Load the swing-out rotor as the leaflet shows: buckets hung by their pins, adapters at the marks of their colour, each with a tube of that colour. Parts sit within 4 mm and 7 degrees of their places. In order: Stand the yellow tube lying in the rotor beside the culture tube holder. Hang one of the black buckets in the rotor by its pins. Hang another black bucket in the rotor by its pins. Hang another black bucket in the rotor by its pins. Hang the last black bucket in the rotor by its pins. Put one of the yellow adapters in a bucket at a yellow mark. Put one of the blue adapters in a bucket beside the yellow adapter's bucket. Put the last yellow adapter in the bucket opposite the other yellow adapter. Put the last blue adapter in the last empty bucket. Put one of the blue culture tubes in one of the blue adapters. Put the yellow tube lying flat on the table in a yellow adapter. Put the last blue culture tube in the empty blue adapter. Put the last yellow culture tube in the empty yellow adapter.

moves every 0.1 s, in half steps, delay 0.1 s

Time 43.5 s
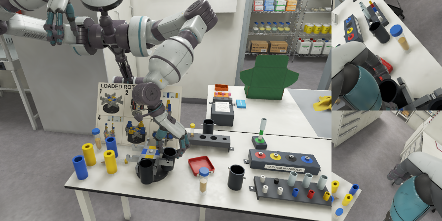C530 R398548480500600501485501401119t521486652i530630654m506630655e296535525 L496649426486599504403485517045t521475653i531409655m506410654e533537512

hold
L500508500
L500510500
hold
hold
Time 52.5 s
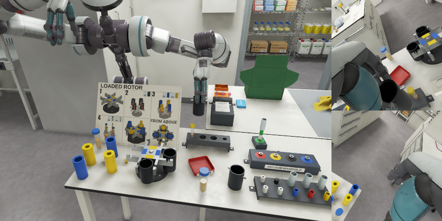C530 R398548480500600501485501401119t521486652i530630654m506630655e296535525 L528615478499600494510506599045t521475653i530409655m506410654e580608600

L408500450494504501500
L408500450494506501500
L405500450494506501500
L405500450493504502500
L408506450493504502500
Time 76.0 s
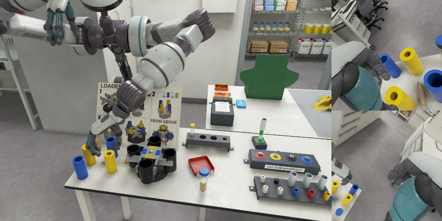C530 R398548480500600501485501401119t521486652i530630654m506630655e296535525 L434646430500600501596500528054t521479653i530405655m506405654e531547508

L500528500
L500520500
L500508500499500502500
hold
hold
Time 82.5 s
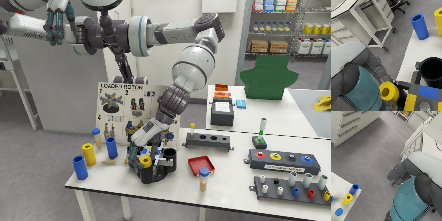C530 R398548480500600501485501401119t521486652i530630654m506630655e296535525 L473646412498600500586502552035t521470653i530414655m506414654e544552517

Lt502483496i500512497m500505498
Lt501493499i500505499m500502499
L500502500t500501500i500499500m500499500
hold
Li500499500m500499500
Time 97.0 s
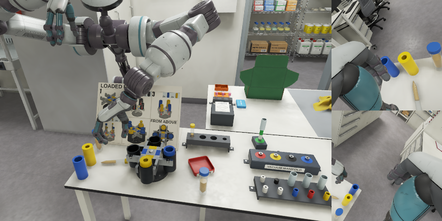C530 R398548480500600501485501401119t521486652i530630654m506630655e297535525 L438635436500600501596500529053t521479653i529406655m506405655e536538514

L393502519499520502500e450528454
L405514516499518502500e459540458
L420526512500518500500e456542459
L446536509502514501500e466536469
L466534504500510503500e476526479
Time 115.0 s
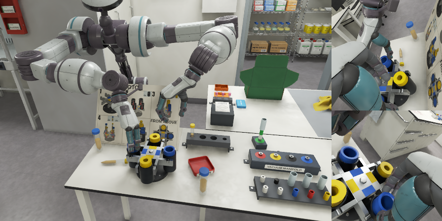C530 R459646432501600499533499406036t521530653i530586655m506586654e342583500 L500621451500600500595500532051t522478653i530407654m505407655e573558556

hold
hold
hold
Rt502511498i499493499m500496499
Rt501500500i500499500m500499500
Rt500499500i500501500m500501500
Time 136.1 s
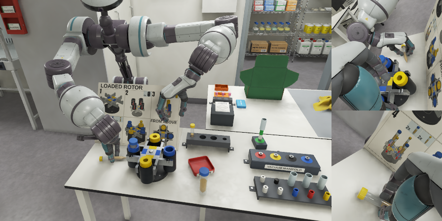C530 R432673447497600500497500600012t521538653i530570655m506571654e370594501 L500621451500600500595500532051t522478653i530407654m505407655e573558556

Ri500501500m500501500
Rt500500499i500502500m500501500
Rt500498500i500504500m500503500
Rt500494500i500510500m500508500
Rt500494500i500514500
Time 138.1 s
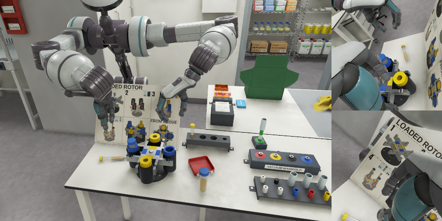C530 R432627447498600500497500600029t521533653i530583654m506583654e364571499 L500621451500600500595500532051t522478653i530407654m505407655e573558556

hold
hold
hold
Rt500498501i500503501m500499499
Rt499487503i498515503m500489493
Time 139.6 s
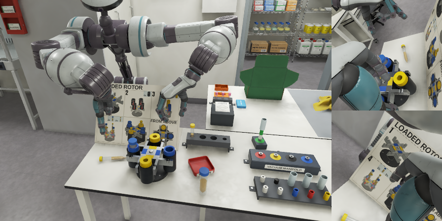C530 R432626447497600500497500600084t521486652i522628653m508554593e364570499 L500621451500600500595500532051t522478653i530407654m505407655e573558556

hold
hold
hold
hold
hold
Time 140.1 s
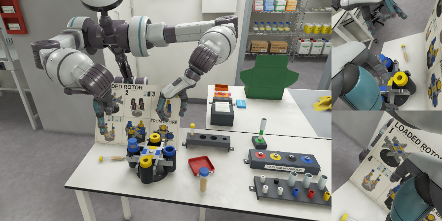C530 R432626447497600500497500600085t521486652i522628653m508554593e364570499 L500621451500600500595500532051t522478653i530407654m505407655e573558556

hold
hold
hold
hold
hold
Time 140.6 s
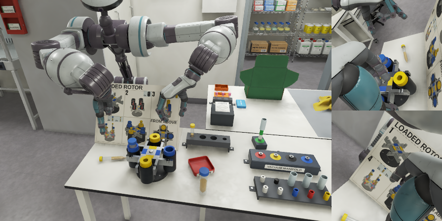C530 R432626447497600500497500600085t521486652i522628653m508554593e364570499 L500621451500600500595500532051t522478653i530407654m505407655e573558556

hold
hold
hold
hold
hold
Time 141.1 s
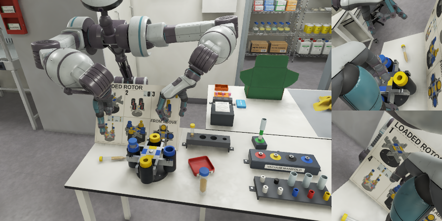C530 R432626447497600500497500600085t521486652i522628653m508554593e364570499 L500621451500600500595500532051t522478653i530407654m505407655e573558556

hold
hold
hold
hold
hold
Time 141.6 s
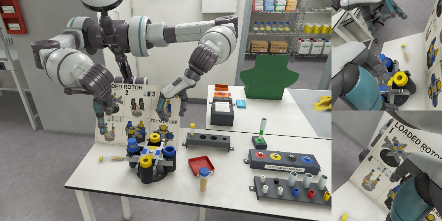C530 R432626447497600500497500600085t521486652i522628653m508554593e364570499 L500621451500600500595500532051t522478653i530407654m505407655e573558556

hold
hold
hold
hold
hold
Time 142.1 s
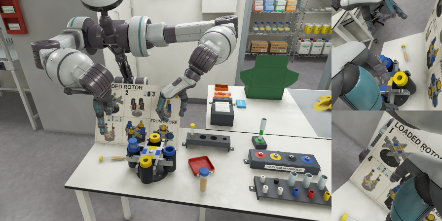C530 R432626447497600500497500600085t521486652i522628653m508554593e364570499 L500621451500600500595500532051t522478653i530407654m505407655e573558556

hold
hold
hold
hold
hold
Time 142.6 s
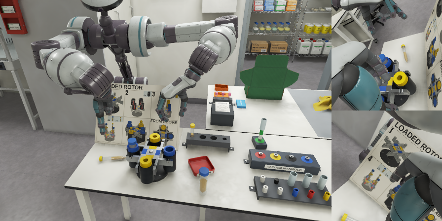C530 R432626447497600500497500600085t521486652i522628653m508554593e364570499 L500621451500600500595500532051t522478653i530407654m505407655e573558556

hold
hold
hold
hold
hold
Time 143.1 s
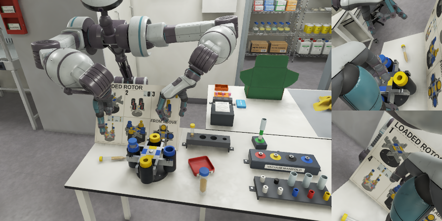C530 R432626447497600500497500600085t521486652i522628653m508554593e364570499 L500621451500600500595500532051t522478653i530407654m505407655e573558556

hold
hold
hold
hold
hold
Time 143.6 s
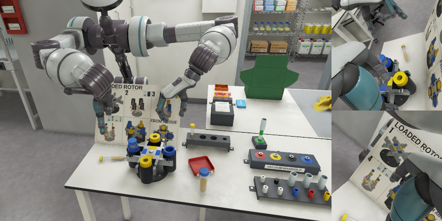C530 R432626447497600500497500600085t521486652i522628653m508554593e364570499 L500621451500600500595500532051t522478653i530407654m505407655e573558556

hold
hold
hold
hold
hold
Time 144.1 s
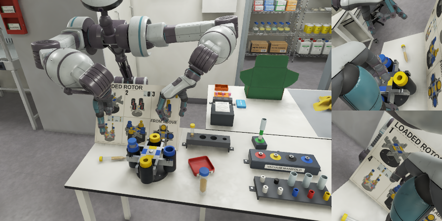C530 R432626447497600500497500600085t521486652i522628653m508554593e364570499 L500621451500600500595500532051t522478653i530407654m505407655e573558556

hold
hold
hold
hold
hold
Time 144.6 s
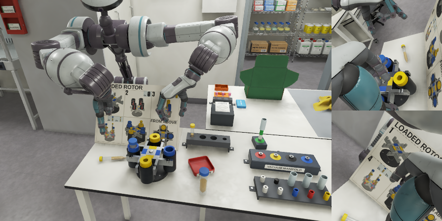C530 R432626447497600500497500600085t521486652i522628653m508554593e364570499 L500621451500600500595500532051t522478653i530407654m505407655e573558556

hold
hold
hold
hold
hold
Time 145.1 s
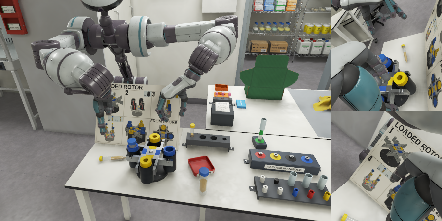C530 R432626447497600500497500600085t521486652i522628653m508554593e364570499 L500621451500600500595500532051t522478653i530407654m505407655e573558556

hold
hold
hold
hold
hold
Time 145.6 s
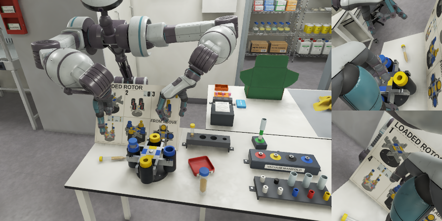C530 R432626447497600500497500600085t521486652i522628653m508554593e364570499 L500621451500600500595500532051t522478653i530407654m505407655e573558556

hold
hold
hold
hold
hold
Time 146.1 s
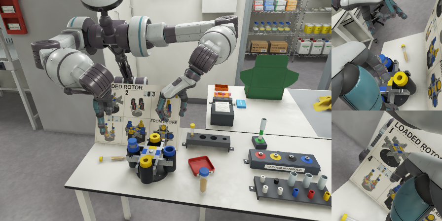C530 R432626447497600500497500600085t521486652i522628653m508554593e364570499 L500621451500600500595500532051t522478653i530407654m505407655e573558556

hold
hold
hold
hold
hold
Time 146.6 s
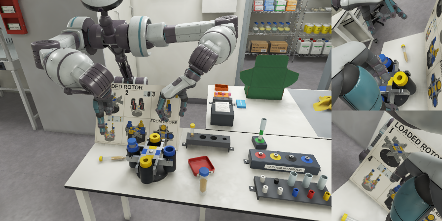C530 R432626447497600500497500600085t521486652i522628653m508554593e364570499 L500621451500600500595500532051t522478653i530407654m505407655e573558556

hold
hold
hold
hold
hold
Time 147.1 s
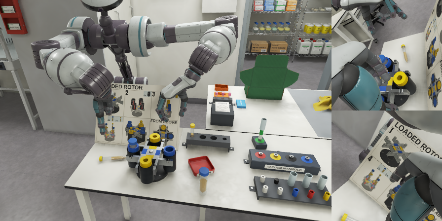C530 R432626447497600500497500600085t521486652i522628653m508554593e364570499 L500621451500600500595500532051t522478653i530407654m505407655e573558556

hold
hold
hold
hold
hold
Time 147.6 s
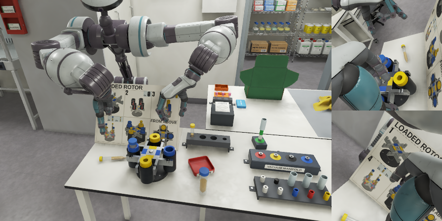C530 R432626447497600500497500600085t521486652i522628653m508554593e364570499 L500621451500600500595500532051t522478653i530407654m505407655e573558556

hold
hold
hold
hold
hold
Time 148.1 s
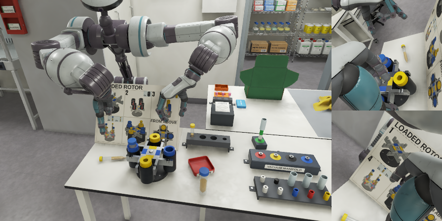C530 R432626447497600500497500600085t521486652i522628653m508554593e364570499 L500621451500600500595500532051t522478653i530407654m505407655e573558556

hold
hold
hold
hold
hold
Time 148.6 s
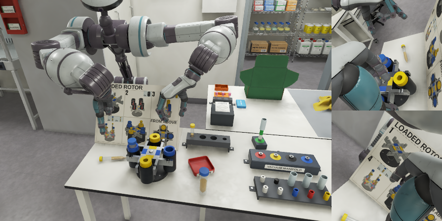C530 R432626447497600500497500600085t521486652i522628653m508554593e364570499 L500621451500600500595500532051t522478653i530407654m505407655e573558556

hold
hold
hold
hold
hold
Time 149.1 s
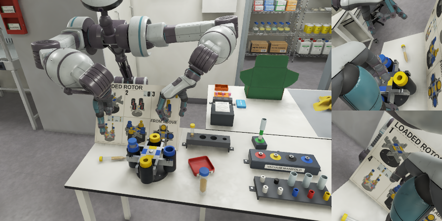C530 R432626447497600500497500600085t521486652i522628653m508554593e364570499 L500621451500600500595500532051t522478653i530407654m505407655e573558556

hold
hold
hold
hold
hold
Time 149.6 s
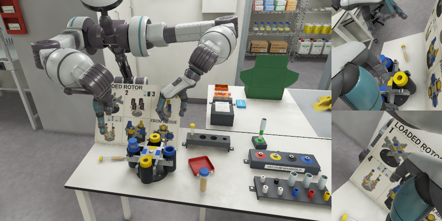C530 R432626447497600500497500600085t521486652i522628653m508554593e364570499 L500621451500600500595500532051t522478653i530407654m505407655e573558556

hold
hold
hold
hold
hold
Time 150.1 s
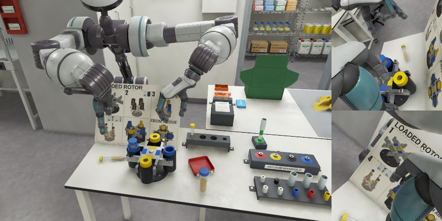C530 R432626447497600500497500600085t521486652i522628653m508554593e364570499 L500621451500600500595500532051t522478653i530407654m505407655e573558556

hold
hold
hold
hold
hold
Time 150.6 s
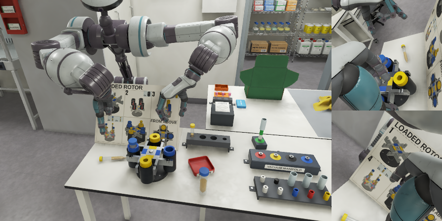C530 R432626447497600500497500600085t521486652i522628653m508554593e364570499 L500621451500600500595500532051t522478653i530407654m505407655e573558556

hold
hold
hold
hold
hold
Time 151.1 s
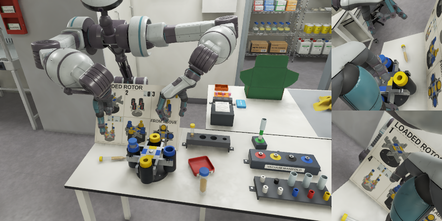C530 R432626447497600500497500600085t521486652i522628653m508554593e364570499 L500621451500600500595500532051t522478653i530407654m505407655e573558556

hold
hold
hold
hold
hold
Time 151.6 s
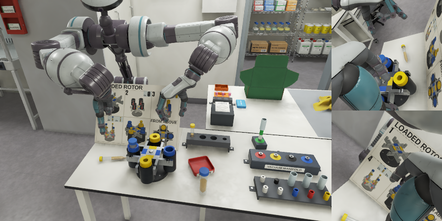C530 R432626447497600500497500600085t521486652i522628653m508554593e364570499 L500621451500600500595500532051t522478653i530407654m505407655e573558556

hold
R496504499499488502500t500509502i500497501e510476500 L522500497t500499500
R491508498500476503500t500512501i499493501e519458505 L548500494
R487510497498462506500t500514501i500490501e529446505 L573498490
R486516499498452509500t500512500i500490500e528454509 L584498489
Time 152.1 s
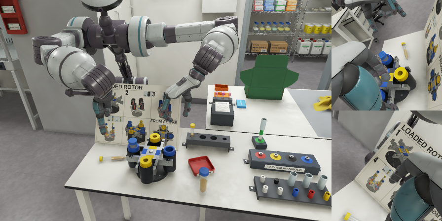C530 R430627447496600500486500599072t522496653i521622655m508554593e366565499 L506621450500600500595500532050t522477653i530407654m505407655e574559557

R480518500497444510500t500511500i500491500e521458509 L581500489
R478520499496440509500t500511500i500490500e511466506 L567500491500500497500
R476520499496440509500t500511500i500490500e495480504 L549500492
R476520499496440509500t500512500i500489500e480498500 L534498496e500498500
R476522499494440508500t500511500i500489500e465510496 L517498498e502502501
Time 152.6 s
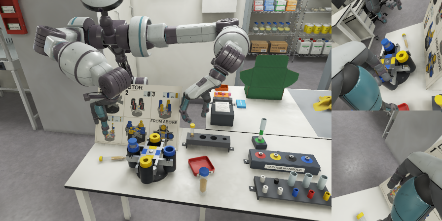C530 R424632446491599492435500576044t522515653i522604655m508554593e368556501 L524621447500600500595500532050t522477653i530407654m505407655e575561559

R480524500492440507500t500509500i500489500e456518494 Le502502501
R480522500491440506500t500509500i500489500e449524494
R482524501492440504500t500508500i501489500e442526496
R480522500492440504500t500498500i500498500e447502500
R480524500490440503500t500504499i501493499m500500498e449480504
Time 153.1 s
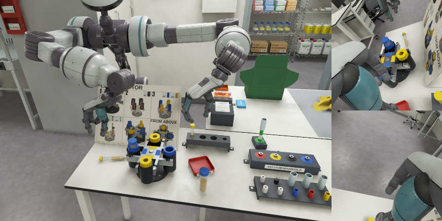C530 R420637445493598482407500537024t522527653i522589655m508554593e358561500 L524620447500600500595500532050t522477653i530407654m505407655e575562560

R482526501490442503500t499500500i500497500m500500499
R483522499490442500500t500503500
R483524499490440500500t500503500m500500501
R480526500491440498500t500504499i500495499m501500500
R483526499491440498500t501510499i502489498m500500497
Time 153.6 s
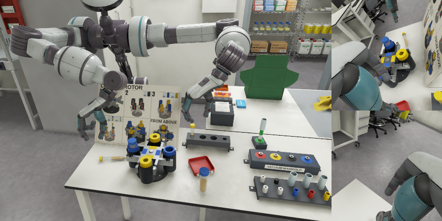C530 R416644445504596473401500484021t521529653i523586655m508554592e343556502 L524620447500600500595500532050t522477653i530407654m505407655e575562560

R484528498492440497500t500501500i499500500m500500501
R484528498491440496500t500501500i500499500m500500501
R484528498492442494500t500496501i499506501
R484528498493442492500t500498501e417498527
R485530496494440491500
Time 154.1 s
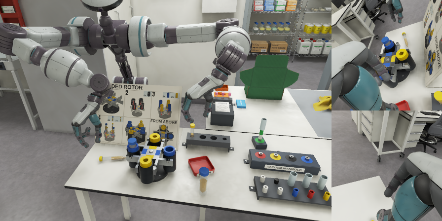C530 R412652445523594474427499432018t522531653i523584655m509554592e321554508 L524620447500600500595500532050t522477653i530407654m505407655e575562560

R486530495494440491500
R488532496494440491500
R489530494496440489500e423520535
R490532493496440489500e436518531
R492528491499444489500e447516527
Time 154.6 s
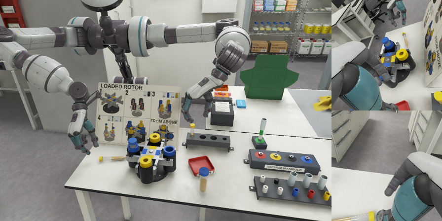C530 R411659444540591488472499404018t522531653i523585655m509554593e302557515 L524620447500600500595500532050t522477653i530407654m505407655e575561560

R492530494500450490500e452530524 Le500500500
R492520491499462492500e460536520
R494512491500472493500e468536516
R495514496501480496500e481532508
R498508496501488496500e488518506
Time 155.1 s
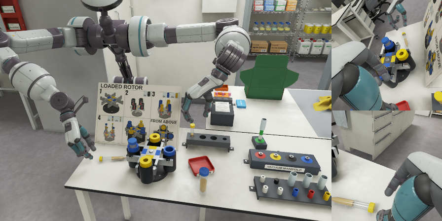C530 R410665444546589502504500400018t522531653i523585655m509554593e294563519 L524621447501600500595500532050t522477653i530407654m505407655e575562560

R500500497500494497500e496508502
hold
R500502500
hold
hold
